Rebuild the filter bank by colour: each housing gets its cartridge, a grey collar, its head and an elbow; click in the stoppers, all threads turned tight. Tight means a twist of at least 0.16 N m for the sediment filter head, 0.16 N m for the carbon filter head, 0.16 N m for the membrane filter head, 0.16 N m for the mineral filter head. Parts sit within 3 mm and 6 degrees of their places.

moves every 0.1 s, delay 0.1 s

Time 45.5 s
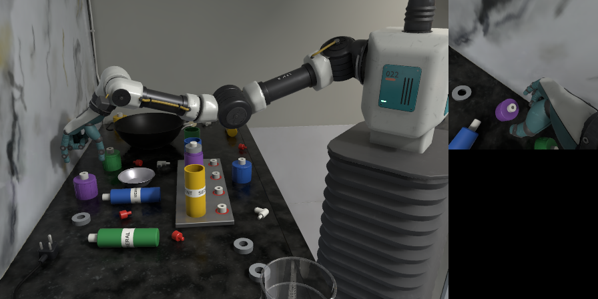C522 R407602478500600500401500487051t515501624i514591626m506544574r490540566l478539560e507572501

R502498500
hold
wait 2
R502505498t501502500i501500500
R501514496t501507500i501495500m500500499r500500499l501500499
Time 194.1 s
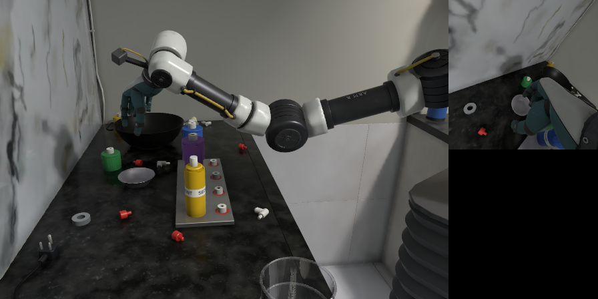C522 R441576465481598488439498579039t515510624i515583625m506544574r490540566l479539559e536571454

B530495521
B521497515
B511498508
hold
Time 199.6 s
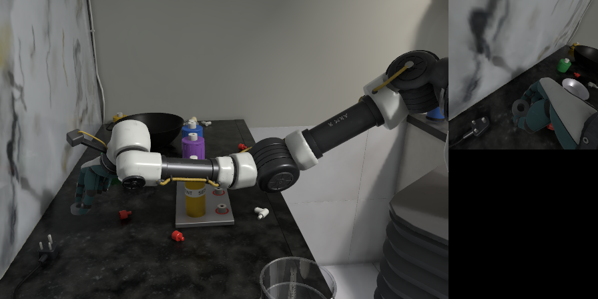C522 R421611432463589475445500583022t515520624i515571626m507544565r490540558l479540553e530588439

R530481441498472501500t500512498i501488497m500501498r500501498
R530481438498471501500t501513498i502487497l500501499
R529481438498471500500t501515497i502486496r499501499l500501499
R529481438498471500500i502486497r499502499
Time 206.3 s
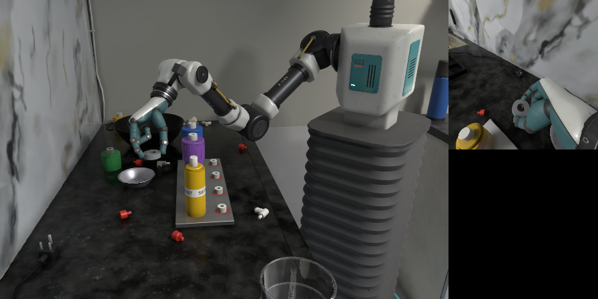C522 R457589459523586455410500456022t515520624i515571625m507545564r490542558l479541552e521593532

hold
hold
R508494499499496502500
R517490496498491504500
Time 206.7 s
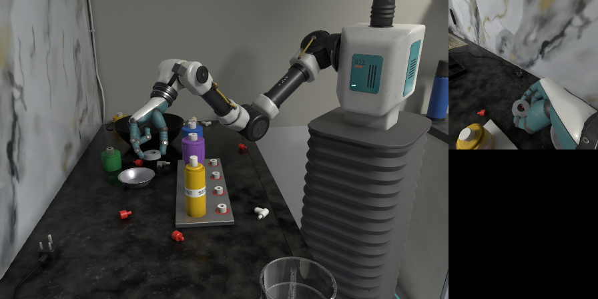C522 R457589459523586455410500456023t514520624i515571625m507545565r490542558l479541552e521593532

R529484492497485507500
R537480489496481508500
R546475486495476510500
R549474485495474511500t501508499
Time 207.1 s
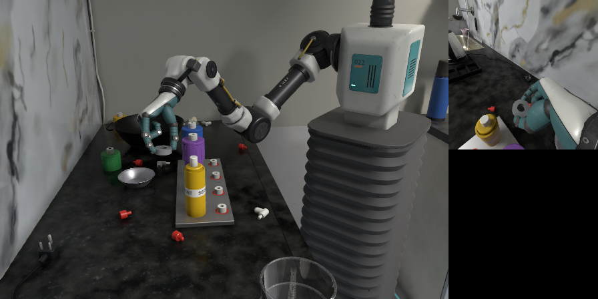C522 R466584456524586456420491441023t514520624i515571625m507545565r490542558l479541552e523595532

R544482488495476511500t501509498i502491498m500500499r500501499
R535493490496481508500t501511498i502490498l500501499
R520506495498489504500t501512498i502488498
R508511498t501511498i501490498m500500499r500501499
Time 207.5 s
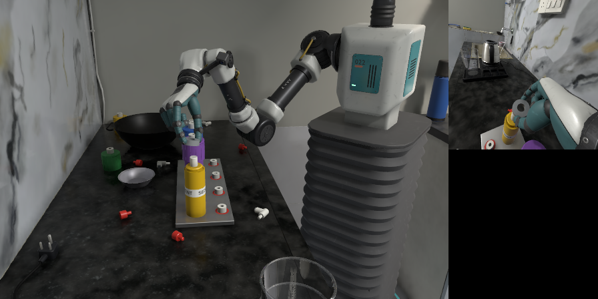C522 R483578452525587458444477420022t514520624i516570625m507545564r490543557l479541552e526597531

R502510500t500507499i500494499r500500499
hold
Rt501507499m500500501r500499501l500499501
hold
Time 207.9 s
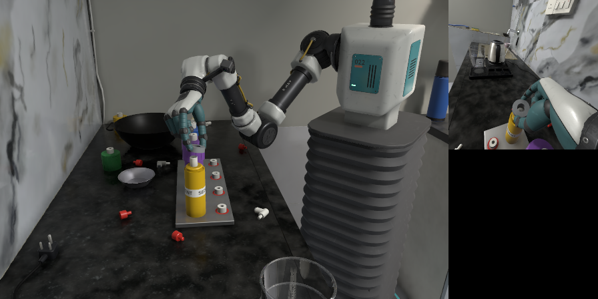C522 R485581451526587458448476418022t514520624i515571625m507545563r490543556l478542551e528600532

hold
R500501500
R500504500501499499500
R500506500
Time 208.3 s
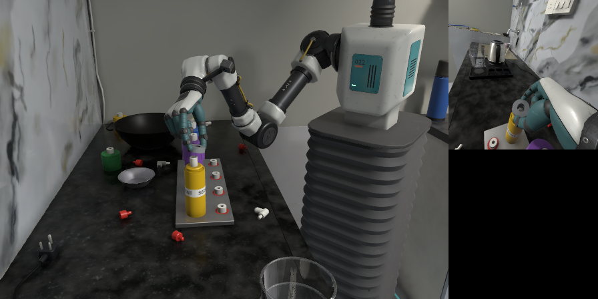C522 R485581451526587458447476418022t515520624i515571625m507545564r490542558l478541552e528600532

R501504500
R501503500
R500501498
R499500497
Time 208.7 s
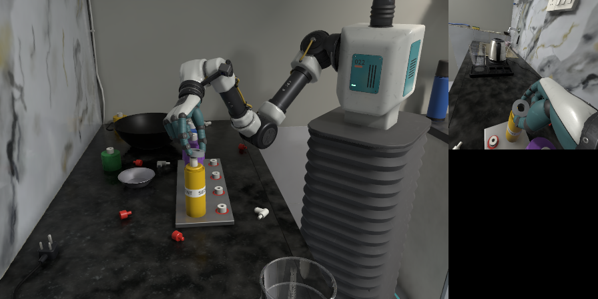C522 R485584451527587459448478418022t515520624i515571625m507545564r490542558l478541552e528600532

R499499496501500500500
R499500497505500497500
R500500497509500494500
R500501497512500492500
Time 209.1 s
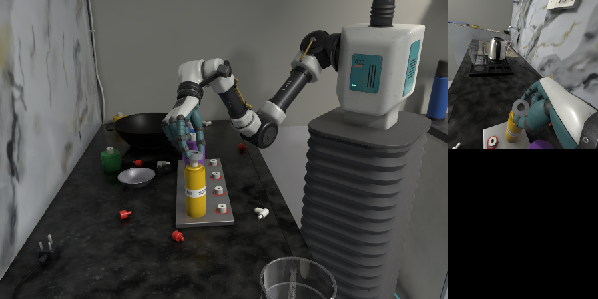C522 R484585450528588461448480417022t515520624i515571625m507545564r490542558l478541552e528599530

R501503497512500492500
R501505499510501494500
R501506500506500497500
R501506501503500499500
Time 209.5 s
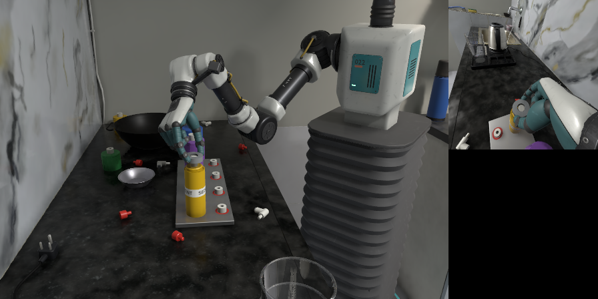C522 R484587449537589475446499416022t515520624i515571625m507545564r490542558l478541552e527593524

R502506501
R502505500
R502503500
hold
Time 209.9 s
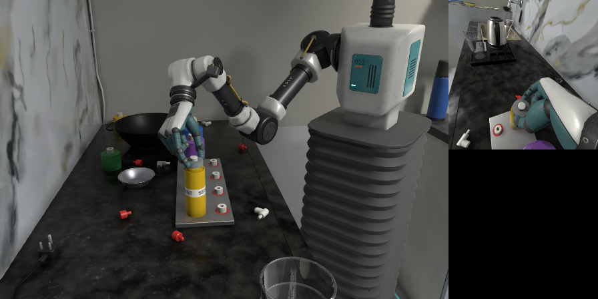C522 R484590450538590477446502416022t515520624i515571626m507545564r490542558l478541552e527593523

Ri501492498m500500501
Rt500508499i501490498m500499500
Rt501510499i502489498m500500499r500501499l501501499
Rt501511498i502488497
Rt501513498i502487497m500501499
Rt500514497i501485496r500500499
Rt500507499i500492499
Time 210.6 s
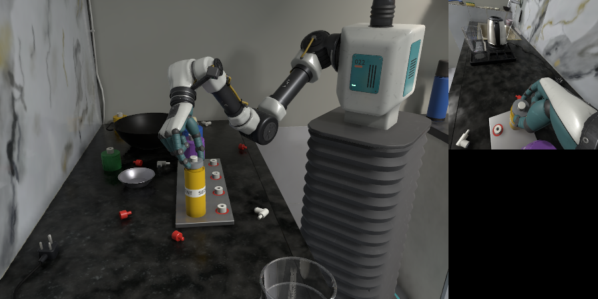C522 R484590450538590477446502416022t515521624i516571625m507545564r490543557l479542551e527593523

R502498500t500499500i501500500r500500501
Rt500498500i501502500m500499500r500500501
R501497500t500496500i501504500
R501493500t500492500i500508500m500499503r500499502l500499501
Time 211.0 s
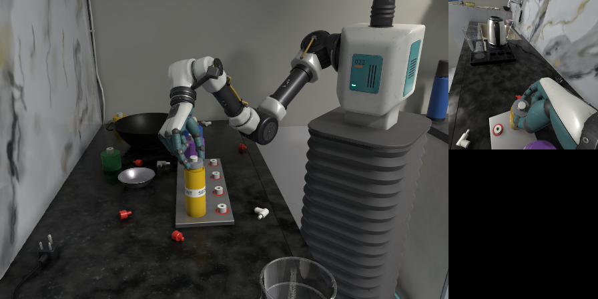C522 R484590450538590477446502416024t515520624i516573625m507545563r490543557l479542551e527593523

R500485501500499500500t500494500i499508500m500500506r500500503l501497503
R495475508501497501500i499505500m500500506r500498505l500498505
R487467518503494502500m500500506r500500504
R478465531505490503500m500499505r499500503l500500502
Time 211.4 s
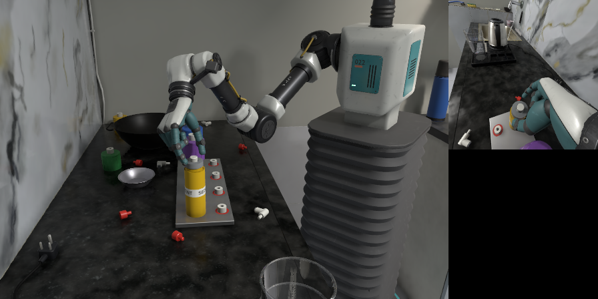C522 R483586451538590478448502415034t515513624i515581625m507544569r490542560l479539554e525591523

R471472543506486504500r500500502l500500502
R467482552506485504500t500501500i500499500r500500502
R466494556505485504500l500500502
R469504558503486504500r500499501
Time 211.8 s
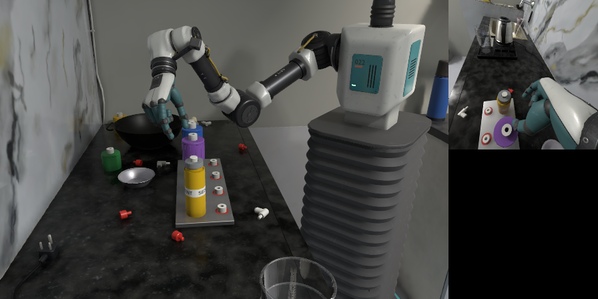C522 R471575466536593491462506408034t515513624i515581625m507543574r490541564l478539558e512579530

R471512559502486503500r500499501l501500501
R474519559501488503500l501500501
R476524557500490503500r500500501
R478530556499491503500
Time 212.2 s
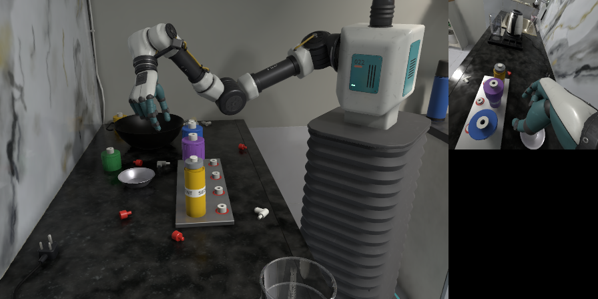C522 R458580490533594501480508402033t515513624i515580625m507543574r490541565l479539559e504575547

R480534554498491503500
R482539552497492504500
R485543548496494504500
R487544542497495503500
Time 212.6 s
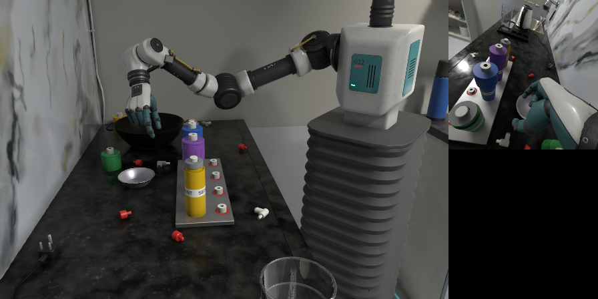C522 R449594511528596502492504400033t515514624i515580625m507543574r490541566l479539559e502575565

R490543535498496503500
R494536523498497503500
R498528512
R501517504
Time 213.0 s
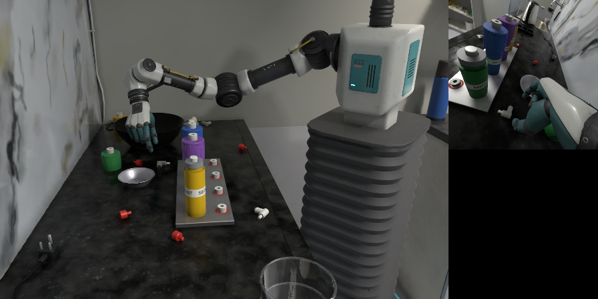C522 R443611525525597500498500400033t515514624i515580625m507543574r490541566l479539559e504577575

hold
hold
hold
hold
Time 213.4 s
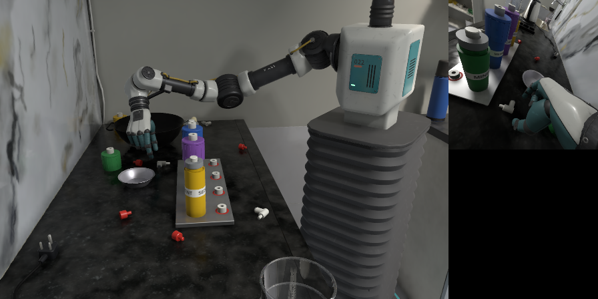C522 R443616526524597500498500400033t515514624i515580625m507543574r490541566l479539559e504578575

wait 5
R505503498500498500500
R509509496500497500500t500505500i500495500r500500499
R512516495500496500500t500501500i500499500r500499500
R513518495500496500500t500507500i500494500m500500499r500500499l500500499
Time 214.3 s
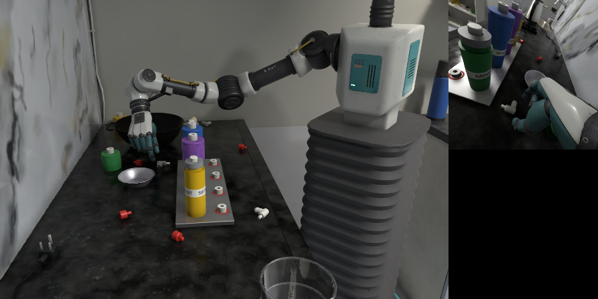C522 R445619525524597500501500400029t515516624i515578625m507543574r490541566l479539559e505579575

R511517497500497500500t500504500i500495500m500500501r500500501l500499500
R507512499t500504500i500495500l500500501
R504506500t500503500i500495500l500500501
Rt500504500i500495500
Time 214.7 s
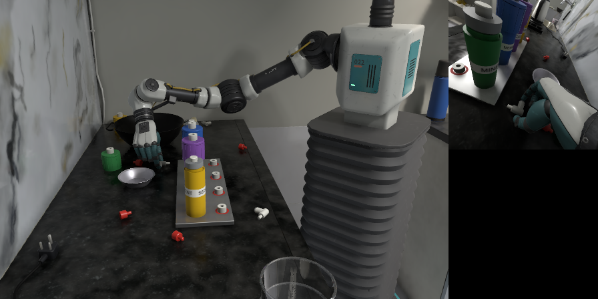C522 R448626524524597501504500400022t515520624i515572625m507543574r490540566l479539560e507583575

Ri500495500
Rt500505500i500495500
Rt500501500i500499500
Rt500508498i501492498m500501499r500500499l500500499
Rt501515497i502485496m500500497r500500497l501500497
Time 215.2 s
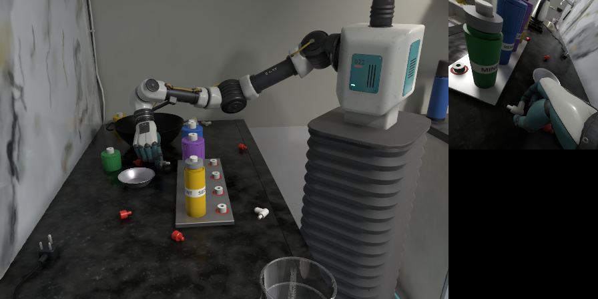C522 R448626524524597501504500400019t515521625i515569626m507543574r490540567l479539560e507583575

R502494500t501520495i503481494
R502485500i502483495m500500497r500500497l501500497
R504470499497498502500t501517496i502485496m500500497r500500497l501500497
R507455497493495505500t501511498i501490498m500500497
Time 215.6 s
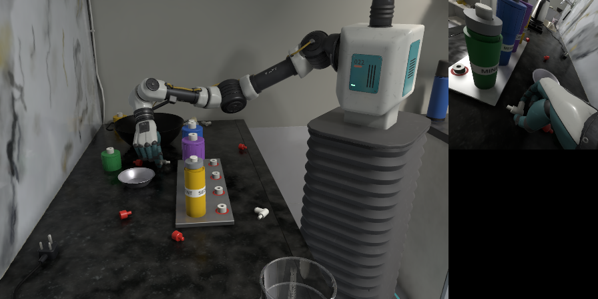C522 R448624524524597501504500400017t515523624i515567625m507543571r490540563l479539557e507582576

R512449495488491508500t501509498i501492498m500500497r500500497l500500498
R517450492483487511500t501511498i501490498m500500497l500500498
R520454490479485512500t501513498i502488497m500500497r500500497l500500498
R520458489478484513500t501515497i502486496m500500497l500501498
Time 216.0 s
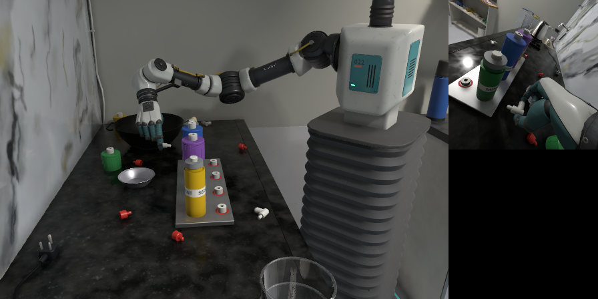C522 R451606522515598489516487402018t515522624i515567625m507543567r491540560l479539554e506576588

R519462489478484513500t501516496i502484495m500500497r499501498
R519465489478484514500t502518496i503482495m500501498
R519467489477484514500t502519495i503482495l500501499
R519469489478484514500m500501499r500501499
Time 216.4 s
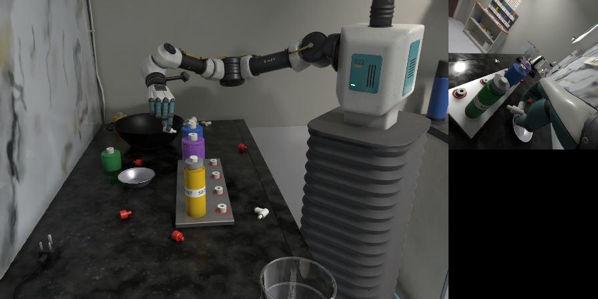C522 R458591516503593463541465416017t515523624i515567625m507544564r490541558l479540552e507564601

R518471489478484513500l500501499
R518473488478484513500
R517476488478484513500r500501499
R518477488478483514500
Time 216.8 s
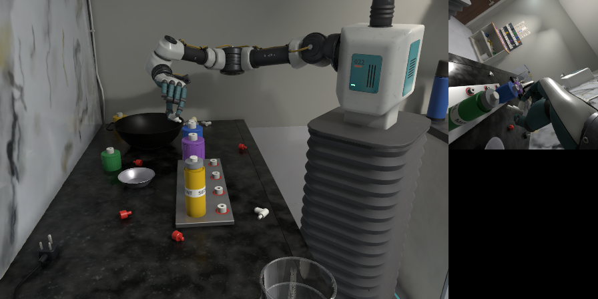C522 R465579511499577437565452440017t515523624i515567625m507545563r490542557l478541551e507556605

R518479488478483514500
R518481488478483514500
R517484487478484514500
R517486487478484514500
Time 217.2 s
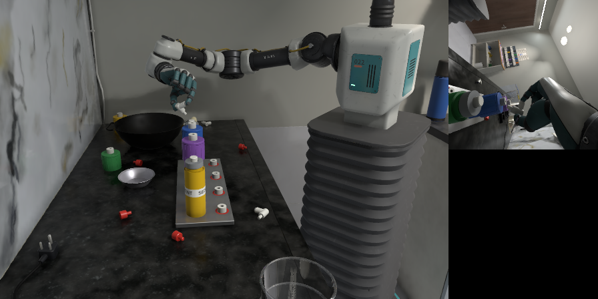C522 R472571506503555416584453472017t515523624i515567625m507545563r490542556l478541551e507560602

R516491487479484513500
R515499488481485512500
R511507490485489510500
R507514494492494506500t501513497i501487496r500501499
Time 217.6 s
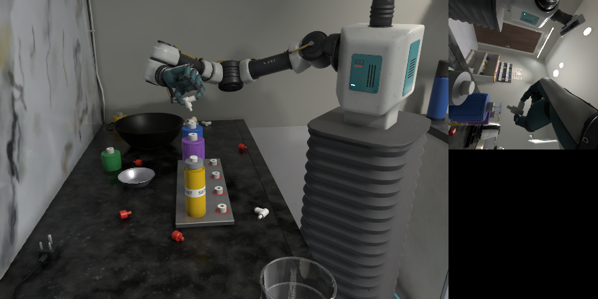C522 R478567501515530406594465504017t515523624i515567625m507545563r490542556l478541551e505570593

R504513498497497502500t501508498i501492498l500501500
R503507500
R502501501
Rr499500500
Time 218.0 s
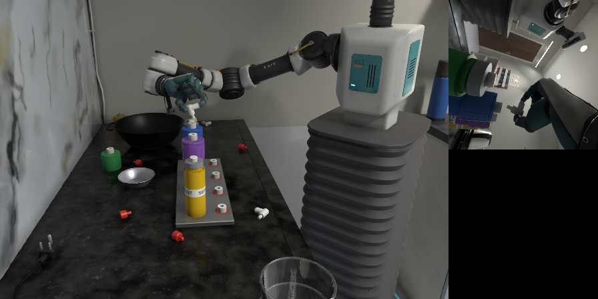C522 R480571499520523405595471513018t515522624i515567625m507545563r490543555l478542551e506574590

hold
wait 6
R501501500500500501500
R501504500501500502500
R501505500501500502500
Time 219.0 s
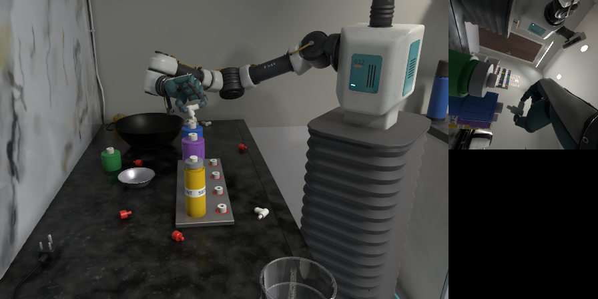C522 R480572499519523405595471512018t516522624i515567625m507545563r489543556l478542551e506574590

R501504500
R501503500
R501502500
R500501500
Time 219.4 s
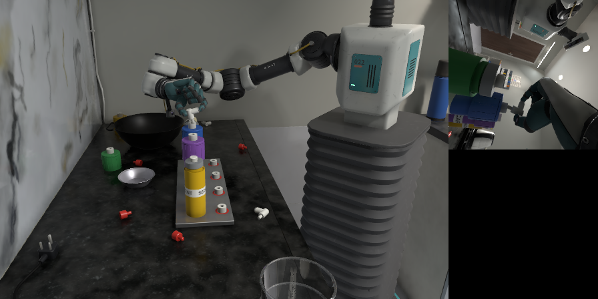C522 R479574499519524405595472512018t515522624i515568625m507545563r489543556l478542551e506575589

R499500500
R498500499t502510498i502489497
R497501499500501501500t502512498i502486497
R500500499499500506500t501510498i501489497
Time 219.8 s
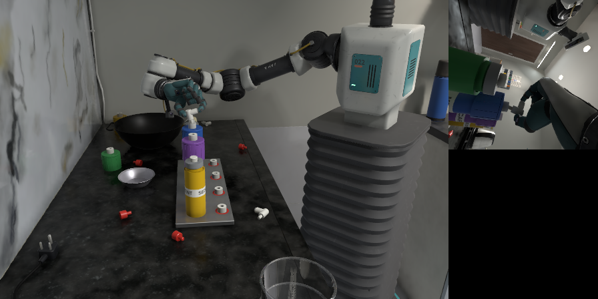C522 R479575499519524405595472512018t516523624i516568625m507545563r489543556l478542551e506575588

R504500500499500512500t500509499i501490498
R507500501499500516500t500510498i502487497
R507501501499500516500t500512497i503485496
R507501501499500514500t499507499i501490498
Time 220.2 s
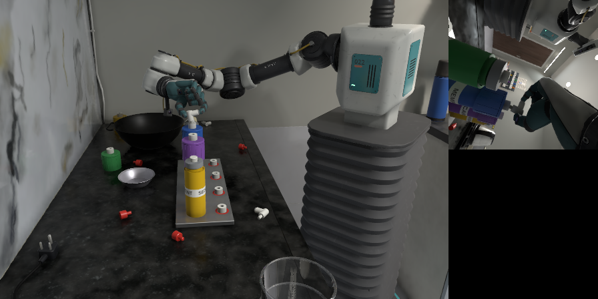C522 R479576499515525404599488512018t516524624i515568625m507545563r489543556l478542551e506574591

R506501500499500512500i501490498
R502501500499500508500
R498500500t500509498
hold
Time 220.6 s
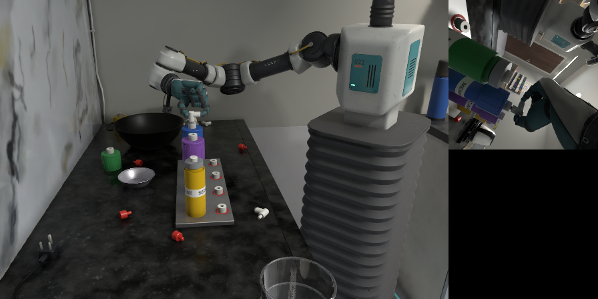C522 R480577499511526404599502512018t515523624i515568626m507545563r489543556l478542551e507571595

Rt500510498i502488497
Rt500510498i503485496
Rt500512497i503483495
Rt500514497i503481495
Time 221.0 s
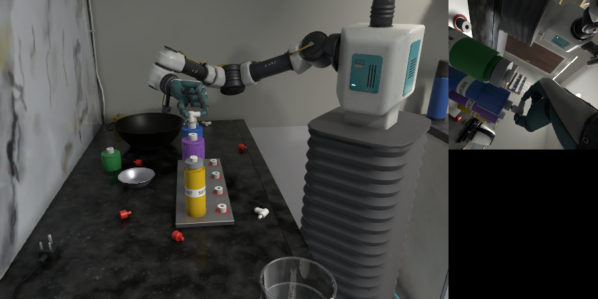C522 R480577499512525404599502513017t516524624i515569626m507545563r489543556l478542551e507572594

Rt500516496i503480494
Rt500517496i503479494
R501499500t500508498i502489497
R504499500t500499500i501500500
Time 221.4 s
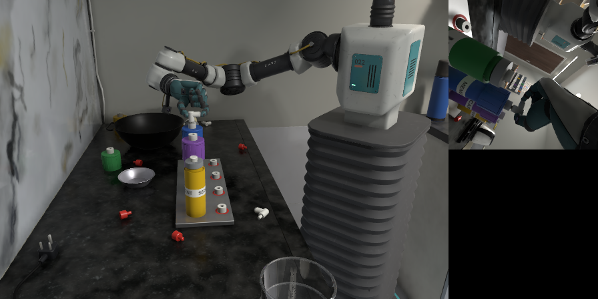C522 R480577499512525404599502513017t516525624i514569625m507545563r489543556l478542551e507572594

R505499500t500498500i500502500
R504498500t500496500i500504500
R503494500t500493500i500508500m500499503r500499502l500499501
R502489500i500506500m500499506r501497503l501498505
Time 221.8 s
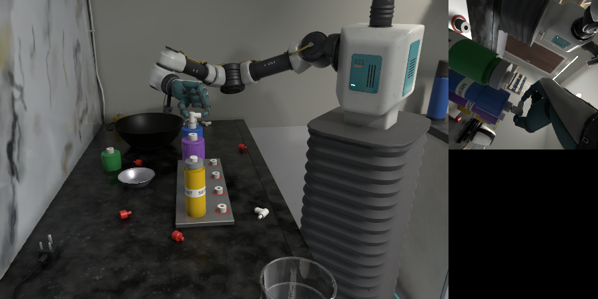C522 R481577499511526404599502512022t516521624i515572625m507545563r489543556l478542551e507571595

R500485500t500497500r500499505l500499503
R497486499m499500506r500499503l501498505
R490490499m499500506r500499506l500500503
R481494498r500499505
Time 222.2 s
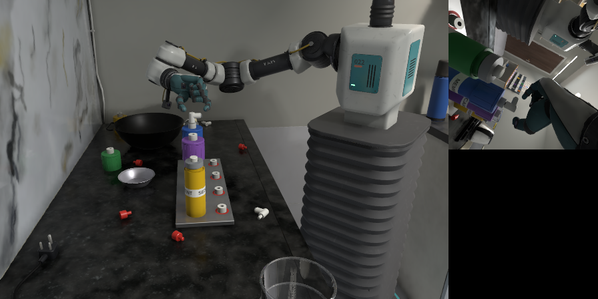C522 R480572499511526404599502512029t515516624i515577625m506544571r490541561l478540556e506570595

R478497498r500500504l500500502
R481499498
R488501499
R495503499l501500501
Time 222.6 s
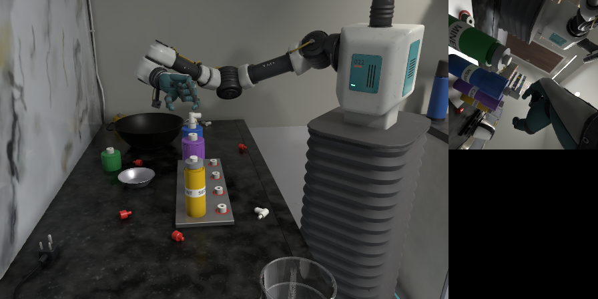C522 R472572498512525404599502513029t515516624i515577625m506543574r490540566l478540558e504573586

R500507500
R502511500l501499501
R502515500i500499500
R501518500
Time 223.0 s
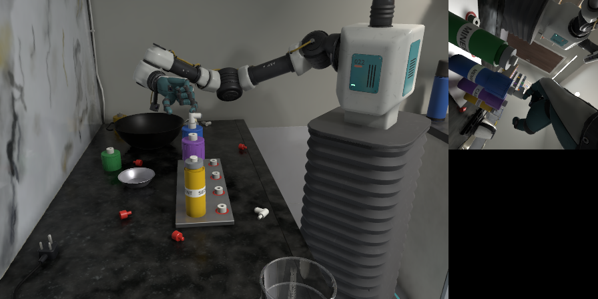C522 R471574498512525404599502512029t515516624i513577625m506543574r490540566l479539559e504574584

R501521500i502500500
R500522500
R499523500i503501500
R498501498500500500500
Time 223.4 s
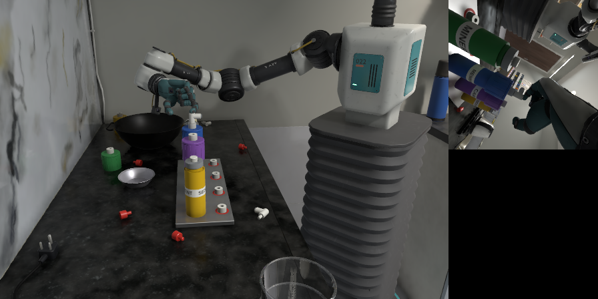C522 R471575498512521403599500512028t515516624i513576625m506543574r490540566l479539560e504575583

Ri504501501
hold
hold
hold
